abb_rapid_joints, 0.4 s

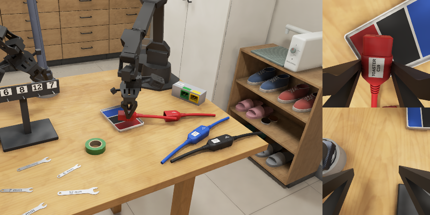R joints 71 2 112 25 39 134, 151 -37 129, -10 53 -84, 98 19 0, 60. L joints 45 15 106 -2 61 110, 341 199 49, 1 3 -100, -90 44 0, 35. Camera 1174 -227 619, -72 48 -50, 51 86 8
T_ROB_R: MoveAbsJ [70.9,2.2,112.3,25.2,39.3,134.0], vmax, fine, tool0;
T_ROB_R: g_MoveTo 60.0;
T_ROB_L: MoveAbsJ [45.0,14.6,105.5,-2.2,60.6,109.9], vmax, fine, tool0;
T_ROB_L: g_MoveTo 35.1;

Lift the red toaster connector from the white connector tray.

T_ROB_L: MoveAbsJ [47.6,9.8,102.7,-2.3,68.0,97.9], vmax, fine, tool0;
T_ROB_L: g_MoveTo 30.1;
